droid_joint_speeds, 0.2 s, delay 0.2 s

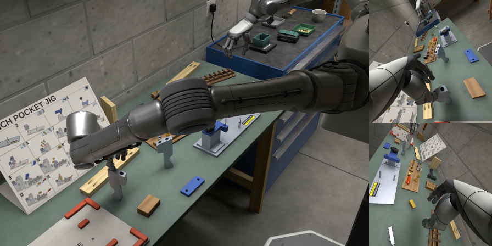R joints 64 82 -71 115 97 -41 -11, 607 -307 1057, 0 0 -100, 58 82 0, 51, tips 13 17 134, 25 85 136, 7 85 135, -11 44 71. L joints 82 77 -124 66 -8 59 67, 617 479 1013, 0 -1 -100, -25 97 -1, 34, tips 14 -25 134, 26 -75 135, 7 -75 135, -11 -43 71. Torso joints 817. Base. Camera -49 1101 1806, 45 -67 -59, -83 -55 0

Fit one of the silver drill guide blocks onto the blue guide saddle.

[0.00, 0.00, 0.00, 0.00, 0.00, 0.00, 0.00, 0.51, 0.000, 0.000, 0.000, 0.000, 0.000, 0.000, 0.000, 0.000, 0.000, 0.000, 0.000, 0.000, -0.01, -0.01, 0.00, -0.03, 0.01, 0.02, -0.01, 0.67, 0.000, 0.000, 0.000, 0.000, 0.000, 0.000, 0.000, 0.000, 0.000, 0.000, 0.000, 0.000, 0.000, 0.000, 0.000, 0.00]
